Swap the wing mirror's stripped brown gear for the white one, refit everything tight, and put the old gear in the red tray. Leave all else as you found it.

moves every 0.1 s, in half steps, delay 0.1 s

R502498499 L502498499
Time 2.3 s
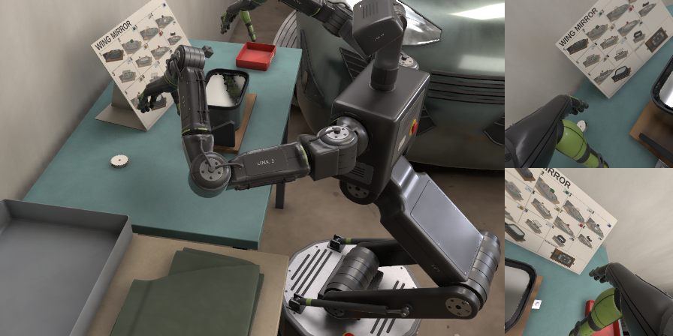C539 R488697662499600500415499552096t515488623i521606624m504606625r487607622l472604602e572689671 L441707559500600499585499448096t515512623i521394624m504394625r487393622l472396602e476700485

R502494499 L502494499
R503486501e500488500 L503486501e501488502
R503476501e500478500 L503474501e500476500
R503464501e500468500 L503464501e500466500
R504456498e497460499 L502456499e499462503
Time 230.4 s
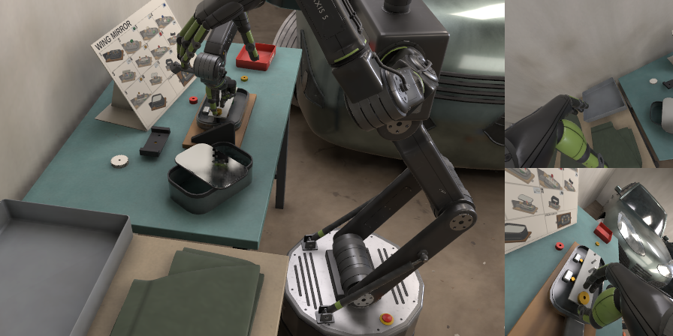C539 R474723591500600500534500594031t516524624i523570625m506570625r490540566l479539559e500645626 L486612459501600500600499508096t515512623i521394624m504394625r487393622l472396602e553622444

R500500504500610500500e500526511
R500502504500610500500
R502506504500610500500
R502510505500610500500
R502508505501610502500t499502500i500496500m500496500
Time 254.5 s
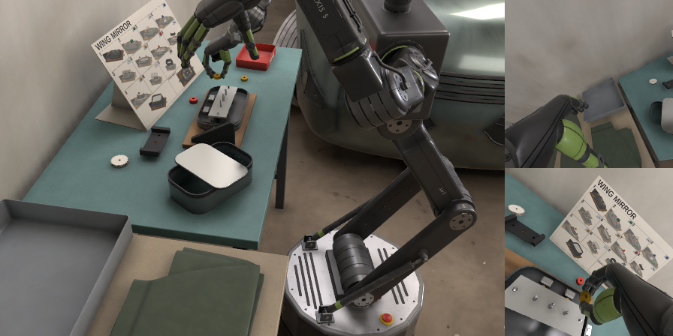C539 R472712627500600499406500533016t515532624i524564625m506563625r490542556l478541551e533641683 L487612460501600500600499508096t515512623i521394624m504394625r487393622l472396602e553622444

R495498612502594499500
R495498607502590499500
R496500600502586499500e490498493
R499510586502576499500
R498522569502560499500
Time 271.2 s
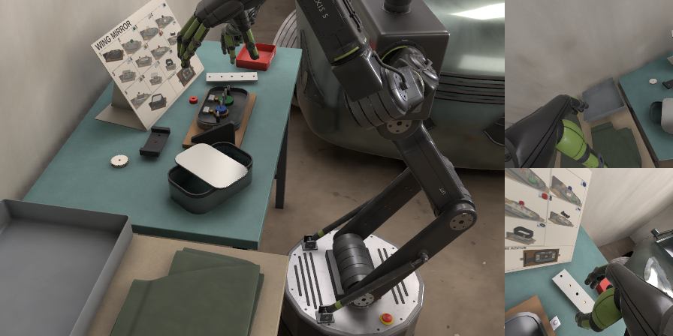C539 R480712653499600501465498594048t515515625i524578626m506578626r490540566l478539560e536644685 L487612460501600500600499508096t515512623i521394624m504394625r487393622l472396602e552622444

R494498387497434499500t500500499i500498499m500498499r500500501l501500500
R495498389498434501500t501508499i500492499m500493499r500500499l500500499
R494500393498436501500t500498501i500500501m500501501r500500501l500500501
R492498398497440499500i500501501m500501501e464488463
R493498409497446499500e467484464
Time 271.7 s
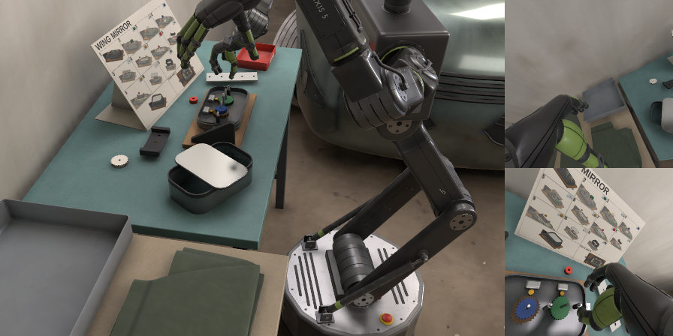C539 R478712622500600501417499556036t516522624i524573625m506573625r490540565l479539559e525642677 L486612460501600500600499508096t515512623i521394624m504394625r487393622l472396602e552622444

R496500421498452501500e473492468
R498510440498464501500
R499520459498474501500
R499520478498486501500
R502520495
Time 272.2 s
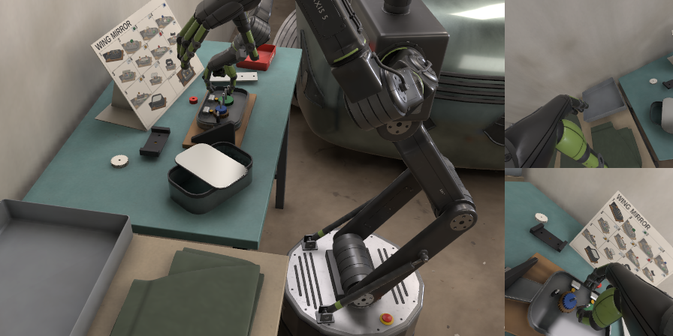C539 R476715603500600501402500520041t515519625i524575626m506575626r490540566l479539559e518640669 L486612459501600500600499508096t515512623i521394624m504394625r487393622l472396602e552622444

R501512502
R501504502
R501502502
R503500501500498500500
hold
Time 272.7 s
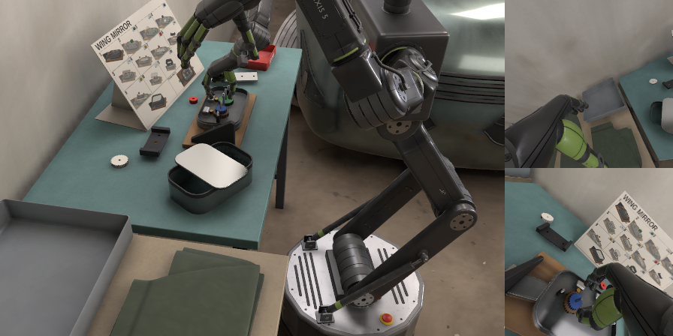C539 R476718602500600500402500518041t515519625i524575626m506575626r490540566l479539559e517642668 L487612460501600500600499508096t515512623i521394624m504394625r487393622l472396602e552622444

hold
R502498504
hold
R501504502
R500516500
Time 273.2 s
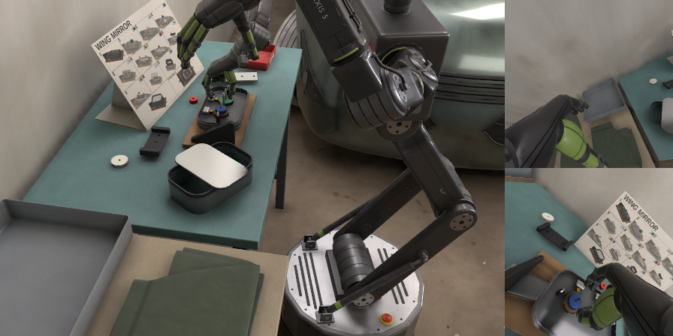C539 R476718602500600500401500517041t515519625i524575626m506575626r490540566l479539559e517642668 L487612459501600500600499508096t515512623i521394624m504394625r487393622l472396602e552622444

R503526501500502500500
R501530502
R501530502
R503528501
R503524501t500505500i500494500m500494500
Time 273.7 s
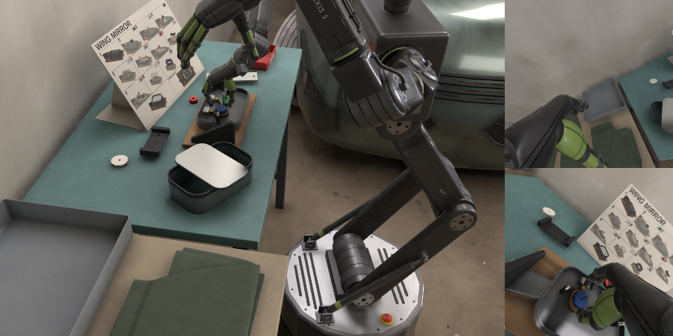C539 R476726602500600500402500518041t515519625i524575626m506575626r490540566l479539559e516646667 L486612459501600500600499508096t515512623i521394624m504394625r487393622l472396602e552622444

R501518502
R503512501t500505500i500494500m500494500
R503504501t500505500i500493500m500494500
Rt500499500i500493500m500497500
Rt500505499i500497499m500498499
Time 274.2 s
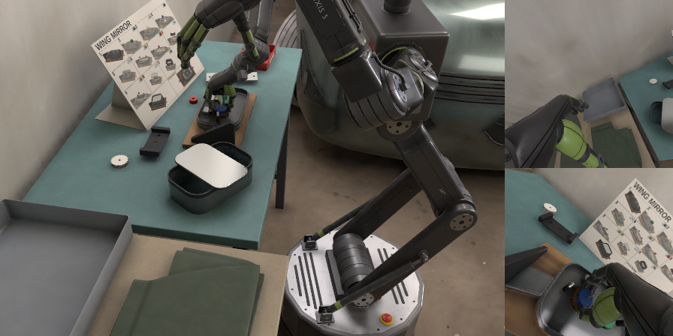C539 R476729602500600500402500518030t515523625i524568626m506568626r490540566l479539559e515649666 L486612459501600500600499508096t515512623i521394624m504394625r487393622l472396602e552622444

R503500501t501515496i499494497m500494497r500500498l500500498
Rt502524493i498490496m499491496r500500497
Rt502523493i498489497m499490496l501500497
Rt502523493i498488497m499489496r500500497
R501496502m500489496r500500497l501501498
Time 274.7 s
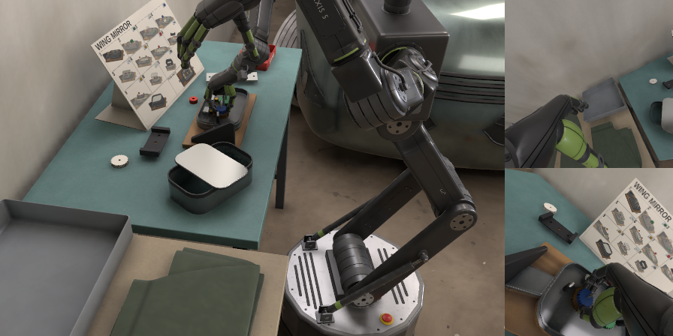C539 R476730602500600500402500518027t515525624i524568625m506568625r490540563l479539557e515649666 L487612459501600500600499508096t515512623i521394624m504394625r487393622l472396602e552622444

R501482502l501501498
R501466502r500500497l500500498
R503456501l500500498
R503454501
R501452502r500501498l500501498
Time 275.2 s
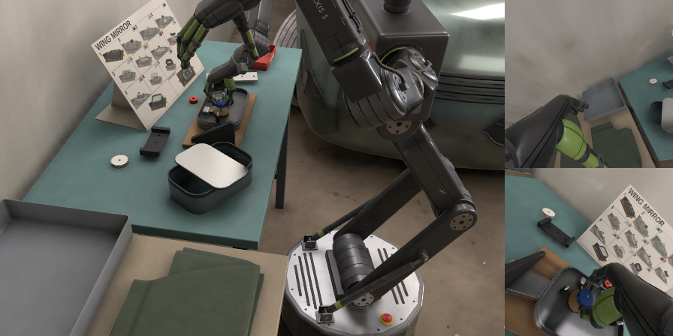C539 R476723602500600500402500518027t515525624i524568625m506568625r490540559l479540554e516646667 L486612459501600500600499508096t515512623i521394624m504394625r487393622l472396602e552622444

R501452502e508470503
R495454504499506498500
R487458506499516498500r499501498l500501499
R468470512500538500500
R448482516501560502500
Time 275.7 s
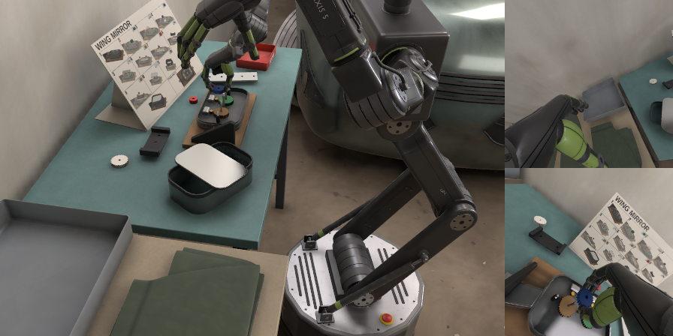C539 R474711603500600500404500527027t515525624i524568625m506568625r490541557l478541552e518639668 L487612460501600500600499508096t515512623i521394624m504394625r487393622l472396602e552622444

R431492522502578499500r500502499
R422498526502590499500
R422500526501592502500
R426502526501590502500
R438516523503576501500
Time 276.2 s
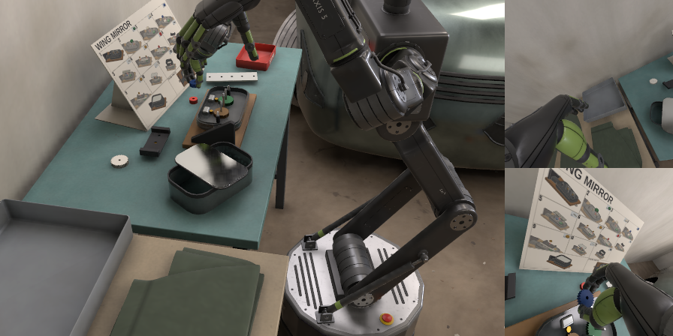C539 R454710609500600499450501586027t515525624i523567625m506568625r490543556l478542551e507641652 L486612459501600500600499508096t515512623i521394624m504394625r487393622l472396602e552622444

R451536517503558501500
R471554513501536502500
R488562507501516502500
R498566505
R502566504t501515496i499493498m500492497
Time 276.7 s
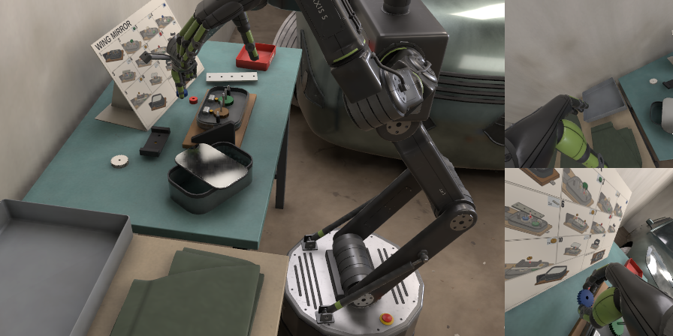C539 R444723612501600500486500599027t515525624i523567625m506568625r490543556l478542551e501651637 L486612459501600500600499508096t515512623i521394624m504394625r487393622l472396602e553622444

R503562503
R503552501
R501538502
R501526502
R503514503
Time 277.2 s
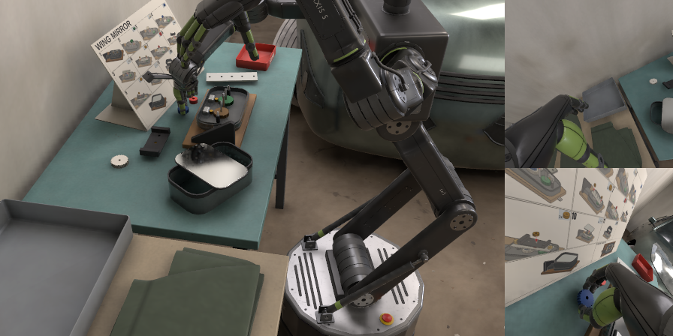C539 R444737612500600500486500599027t515525624i523567625m506568625r490543556l478542551e501660634 L486612459501600500600499508096t515512623i521394624m504394625r487393622l472396602e553622444

hold
hold
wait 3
R502498504
hold
hold
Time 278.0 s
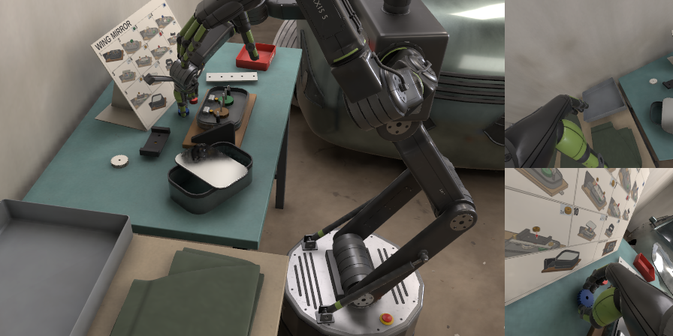C539 R444739612500600500486500599027t515525624i523567625m506568625r490543556l478542551e501661634 L486612459501600500600499508096t515512623i521394624m504394625r487393622l472396602e553622444

hold
R501500502
R501504502
R503508501
R503510503
R503510503
R503510503t500517496
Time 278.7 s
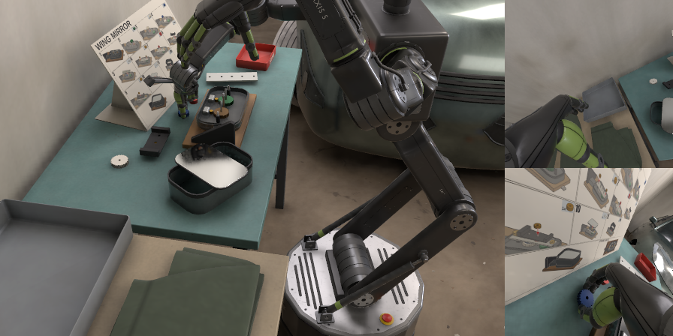C539 R444740612500600500486500599027t515525624i523566625m506568625r490543556l478542551e501662634 L486612459501600500600499508096t515512623i521394624m504394625r487393622l472396602e552622444

R501498502t501519495i499492498m500491497
hold
hold
R503498503
hold
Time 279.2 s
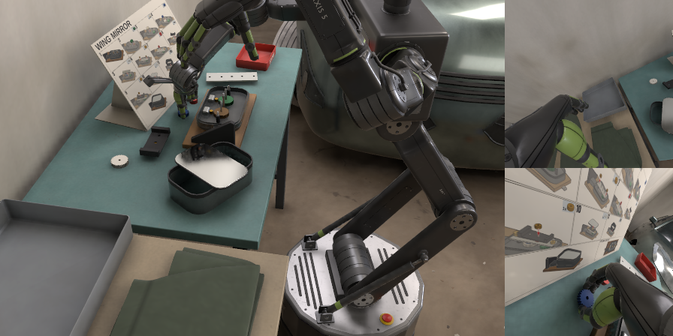C539 R444740612500600500486500599027t515525624i524566625m506568625r490543556l478542551e501662633 L486612459501600500600499508096t515512623i521394624m504394625r487393622l472396602e552622444

hold
Rt500510498i500496499m500495499
Rt500499500i500499500m500499500
Rt500498500i500502500m500502500
R503498501t500496500i500504500m500504500
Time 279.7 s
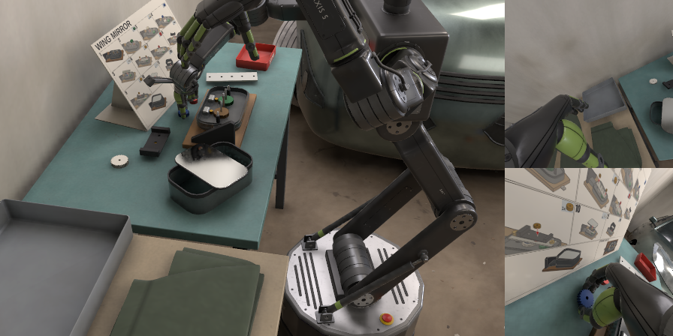C539 R444740612500600500486500599028t515524624i524567625m507568625r490543556l478542551e501662634 L487612459501600500600499508096t515512623i521394624m504394625r487393622l472396602e552622444

Rt500495500i500508500m500507500r500499502l500499501
Rt500495500r500497503l500498504
Rt500498500r500499505l500499503
Rr500499503l501499505
Rr500501505
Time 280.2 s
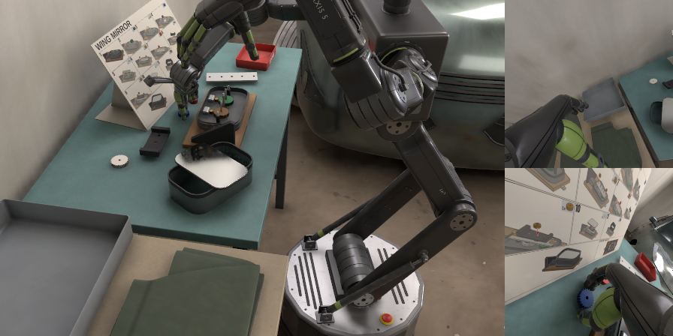C539 R444740612500600500486500599042t515518624i524575625m507575625r490541559l478540554e501662634 L486612459501600500600499508096t515512623i521394624m504394625r487393622l472396602e552622444

Rr500499505l501499504
hold
Rr500500502
Rr500500501l500500501
R501488502t500498500i500502500m500501500r500500501
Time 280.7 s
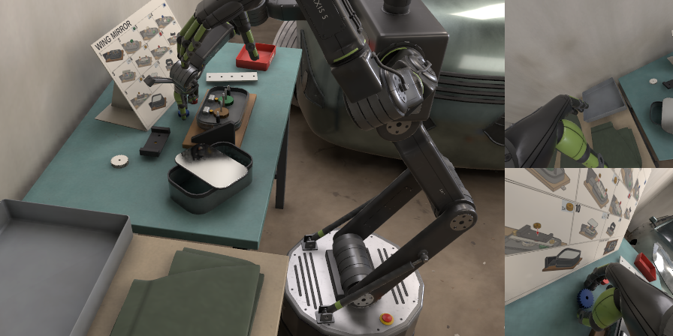C539 R444740612500600500486500599042t515518624i524575625m507575625r490541565l479539559e501662634 L486612459501600500600499508096t515512623i521394624m504394625r487393622l472396602e553622444

R501470502
R502450504m500501500
R503436501
R503430501
R501428502
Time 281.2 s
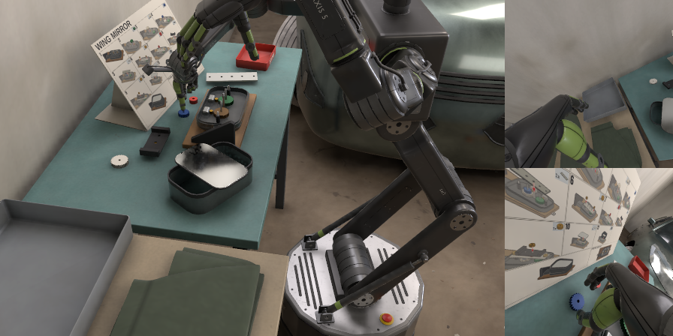C539 R444727612500600500486500599045t515517624i524577625m507576625r490540566l479539560e501654637 L487612459501600500600499508096t515512623i521394624m504394625r487393622l472396602e553622444

R509430500498488501500
R518434496500468500500
R531448495500444500500t500497500i500503500m500504500
R542472490499422498500
R550488489499408498500i500503500
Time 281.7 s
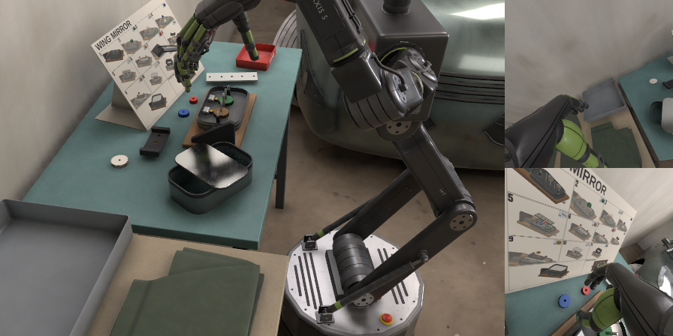C539 R449713610500600500456500590048t515515624i524578625m507579625r490540566l479539560e504645645 L486612459501600500600499508096t515512623i521394624m504394625r487393622l472396602e553622444

R550496489497404499500
R551498486497404499500
R551500486497406499500
R551500486498406501500
R551500486498404501500e557502565
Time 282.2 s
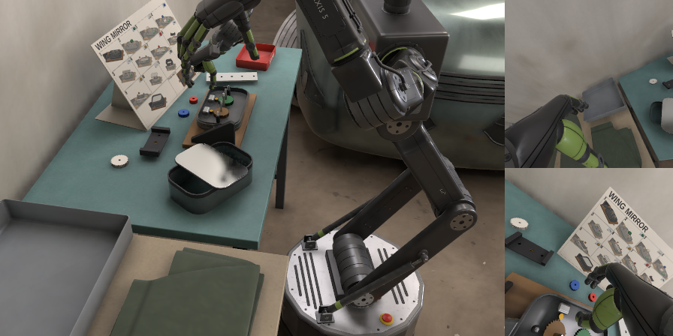C539 R462712607500600500403500522052t515514624i524580625m507580625r490540566l479539560e516641667 L487612459501600500600499508096t515512623i521394624m504394625r487393622l472396602e552622444

R549498487497404499500e555498555
R549498487497406499500e551498545
R541504489497418499500e534500529
R532514493497436499500e521500517
R520520496498458501500
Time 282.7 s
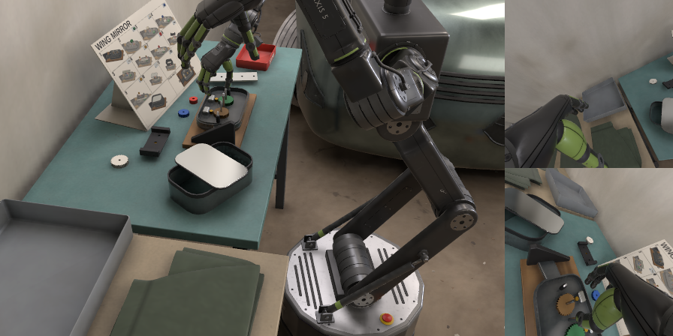C539 R474713603500600500418500443052t515514624i524580625m507580625r490540566l479539560e530641680 L487612460501600500600499508096t515512623i521394624m504394625r487393622l472396602e552623444

R510522498500480500500
R504518500
R503510501
hold
hold
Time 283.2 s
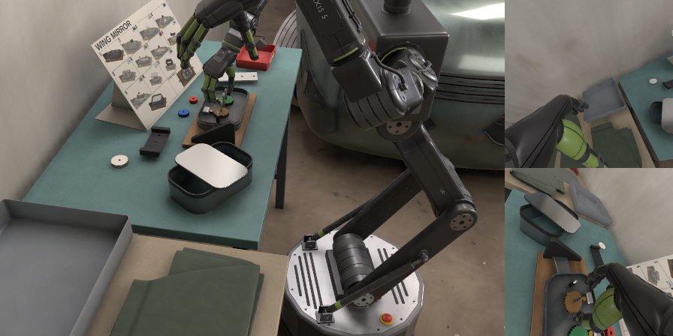C539 R476718602500600500427500432052t515514624i524580625m507580625r490540566l479539560e530642681 L486612460501600500600499508096t515512623i521394624m504394625r487393622l472396602e552622444

hold
R502516499
R504532498
R504538498
R502536499
R503534501
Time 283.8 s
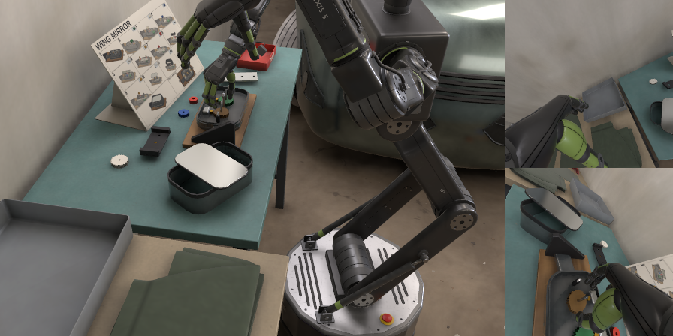C539 R476724602500600500426500432052t515514624i524580625m507580625r490540566l479539560e529645680 L486612460501600500600499508096t515512623i521394624m504394625r487393622l472396602e552622444

R503532501t500506500i500495500m500495500
R503530501
R503524501i500495500m500495500
R503512501t500504500i500495500m499500500
Rt501504500i499498500m500497499
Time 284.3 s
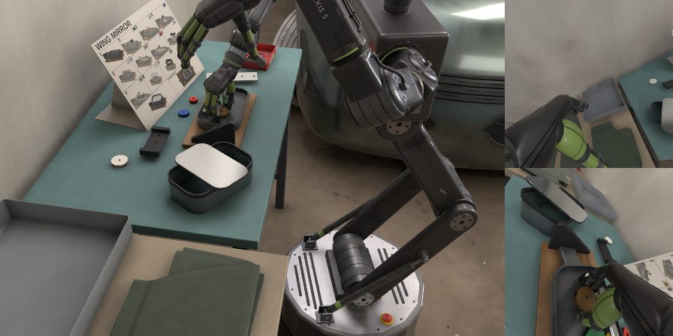C539 R476732602500600500426500432044t515518624i524576625m507577625r490540566l479539560e527650679 L486612460501600500600499508096t515512623i521394624m504394625r487393622l472396602e552622444

Rt501514498i499494499m500492498r500500498l500500498
Rt502524495i499489498m500488497r500500497l501500497
Rt502525494i499488498m499487497
Rt502526493i499487497m499486496r500500497l501501497
R503498501r500500497
R503484501l500500498
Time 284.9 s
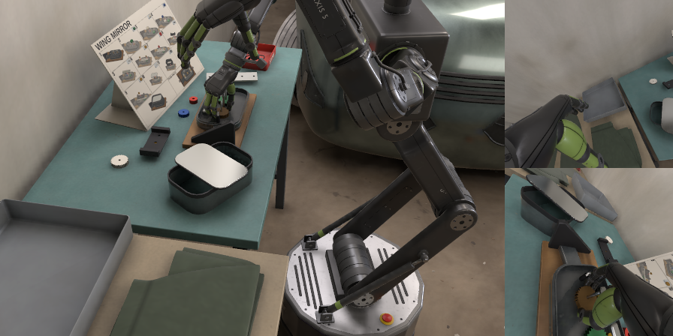C539 R476733602500600500426500432040t515520624i524575625m506576625r490540563l479539556e527650679 L487612460501600500600499508096t515512623i521394624m504394625r487393622l472396602e552622444

R503466501r500500497l500500498
R503454501
R503450501t501522495i499489498m500487497r500501497l500501498e509472505
R503450501t501517496i499491499m500489498l500501498e508468503
R503450501r500501498
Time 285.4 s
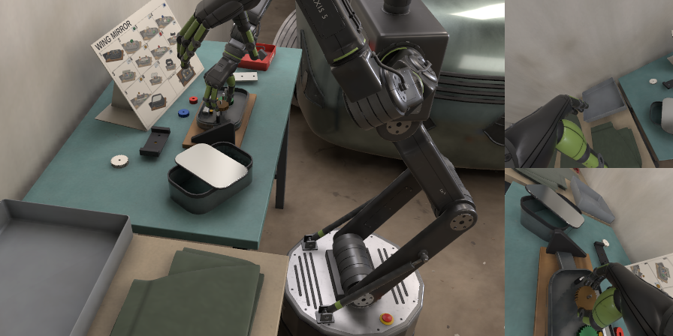C539 R476724602500600500426500432040t515520624i524575625m506576625r490540559l479540553e529646680 L487612460501600500600499508096t515512623i521394624m504394625r487393622l472396602e552622444

R503450501m500489497l500501499
R504452500500506500500r499501499l500501499
R513458501500528500500
R523468503502554499500
R533480505502574499500t501520496i499491498r500501499
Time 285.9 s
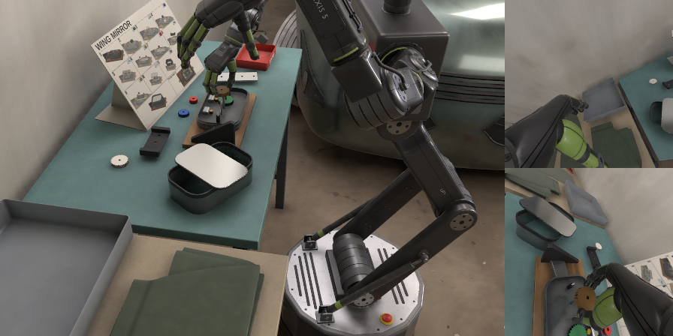C539 R478712602500600500421500439041t515519624i524574625m506576625r490542557l478542551e532641681 L487612460501600500600499508096t515512623i521394624m504394625r487393622l472396602e552622444

R537492505500586500500t502524495i499489498m500487497
R539498505501592502500t502526493i498488497m500486496
R542498506503596501500
R544498505502600499500
R544500505502600499500
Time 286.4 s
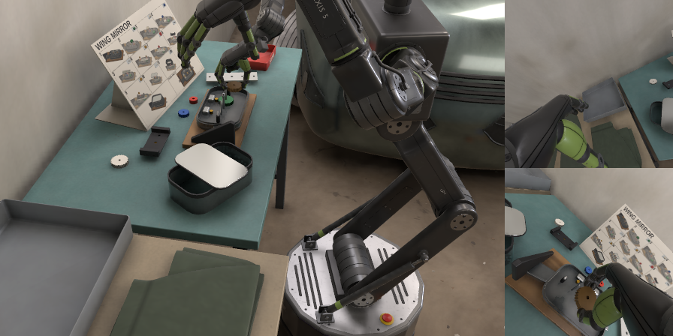C539 R487710603500600499401500514040t514520624i524574625m506576625r490543556l478542551e523641674 L487612460501600500600499508096t515512623i521394624m504394625r487393622l472396602e552622444

R545500504504598498500e438484409
R546498506504598498500e452448401
R546498506504600498500e467434410
R544498507502600499500e481446427
R543512507502596499500e485480452
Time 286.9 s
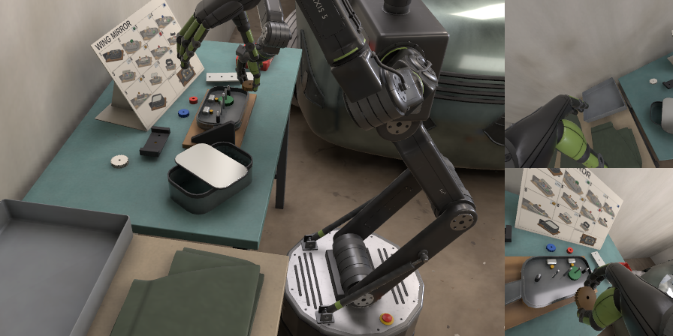C539 R499710604500600499451500587040t515520624i524574625m506576625r490543556l478542551e509633652 L486612459501600500600499508096t515512623i521394624m504394625r487393622l472396602e552622444

R541528508501590497500e486512473
R531548506501566497500
R517562503499536498500
R510570502
R504570500500502500500e486556489
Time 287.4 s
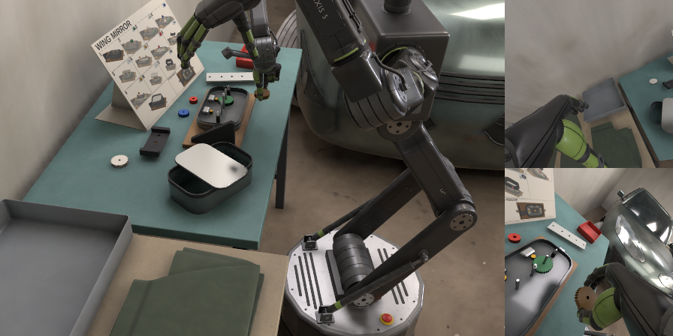C539 R507719605500600500516500599040t515520624i524574625m506576625r490543556l478542551e505636644 L486612460501600500600499508096t515512623i521394624m504394625r487393622l472396602e552622444

R503564501e490556491
R503558501e492544492
R503544503t501524494i499489498m500487496
R502530504i499488498
R501518502i499489498
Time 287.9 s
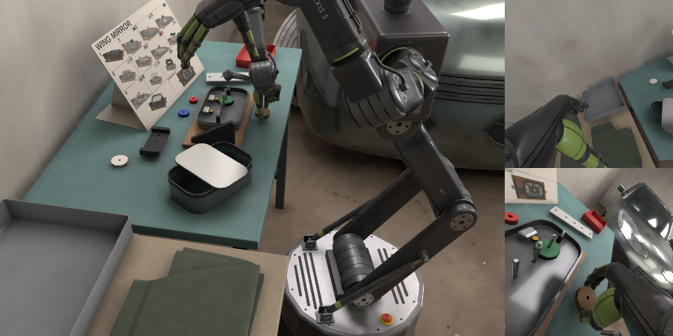C539 R507736605500600500517500599040t514520624i524574625m507576625r490543556l478542551e502649641 L487612459501600500600499508096t515512623i521394624m504394625r487393622l472396602e552622444

Rt501518496i499492499m499490497
hold
hold
R503500503
R503504503
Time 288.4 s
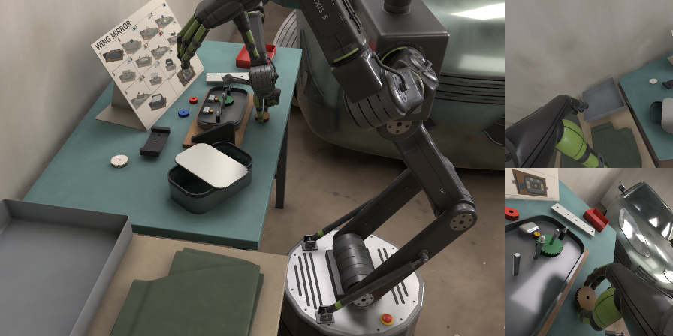C539 R507739605500600500517500599041t514520624i524575625m506576625r490543556l478542551e502650641 L487612459501600500600499508096t515512623i521394624m504394625r487393622l472396602e552622444

R501508502
R501508502
R503508501
R503510501
R501498502t502519496i499490498m500489497
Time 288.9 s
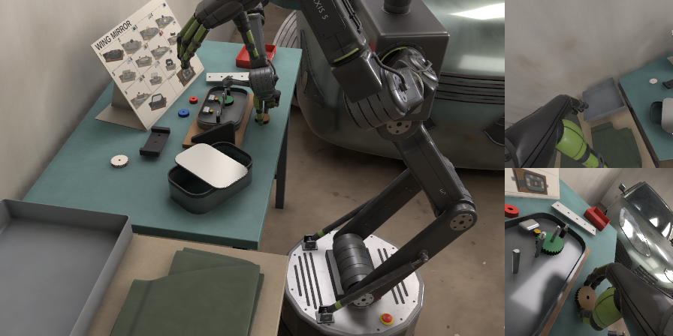C539 R507741605500600500517500599040t514520624i524575625m506576625r490543556l478542551e502652641 L486612459501600500600499508096t515512623i521394624m504394625r487393622l472396602e552622444

Rt502520495m500488497
hold
hold
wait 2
Rt501518497i499492499m500490498
Rt501507499i500496499m500496499
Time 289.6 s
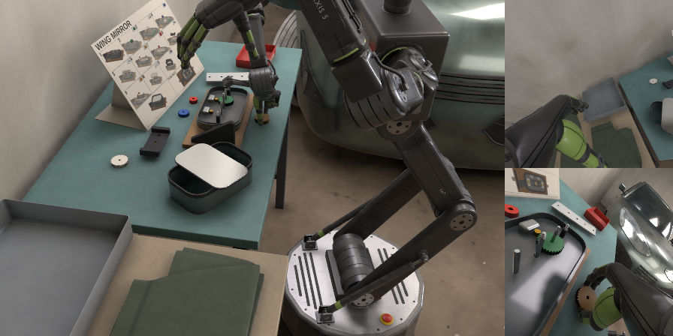C539 R507740605500600500517500599042t514519624i524574625m506577625r490543556l478542551e502652641 L487612459501600500600499508096t515512623i521394624m504394625r487393622l472396602e552622444

Rt500499500i500501500m500501500
R503498501t500497500i500503500m500503500
Rt500496500i500505500m500505500
hold
Rt500497500m500501500r500499502l500499501
Rr500499504l500498504
Rt501498500l500499503
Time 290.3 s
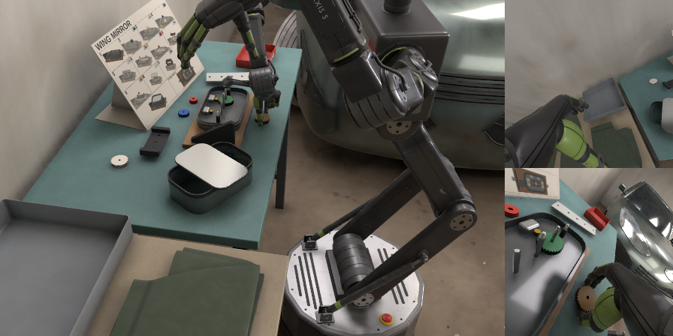C539 R507740605500600500517500599051t514515624i524580625m506581625r490542556l478541551e502652641 L486612459501600500600499508096t515512623i521394624m504394625r487393622l472396602e552622444

Rt501499500r500499506l501499505
hold
Rr500499505l500500503
Rr500500502l500500502
R502496504t500498500i499502500m500501500r500500502l500500502
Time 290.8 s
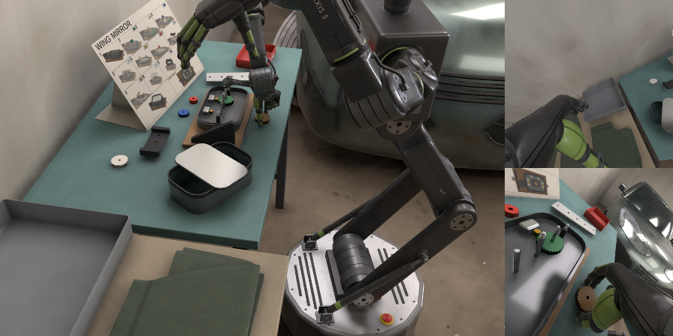C539 R507740605500600500517500599052t515513624i524580625m506581625r490540564l478540557e502652641 L487612459501600500600499508096t515512623i521394624m504394625r487393622l472396602e552622444

R502484504
R501468502
R501454502
R501442502
R503436501
